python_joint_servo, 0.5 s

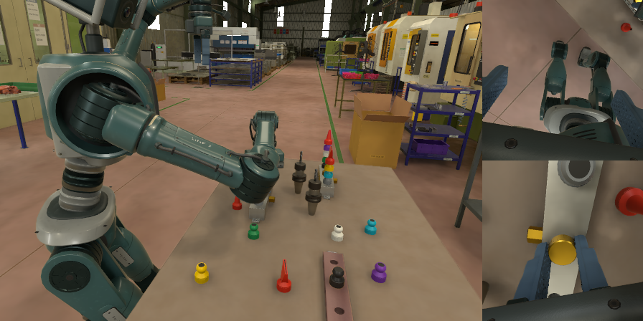R joints 63 17 -70 91 -116 102 166, 456 -37 49, 0 -1 -100, -99 15 0, 27. L joints 157 39 -115 107 -37 98 -120, 314 160 416, 0 0 -100, 0 -100 0, 110. Torso joints 421. Base. Camera 108 -860 457, 30 89 -34, 95 -31 2
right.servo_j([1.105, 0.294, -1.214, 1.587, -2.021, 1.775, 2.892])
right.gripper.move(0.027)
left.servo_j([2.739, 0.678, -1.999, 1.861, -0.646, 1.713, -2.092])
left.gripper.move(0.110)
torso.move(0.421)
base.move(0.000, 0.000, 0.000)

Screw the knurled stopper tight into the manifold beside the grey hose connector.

right.servo_j([1.144, 0.306, -1.265, 1.586, -1.983, 1.739, 2.504])
right.gripper.move(0.037)
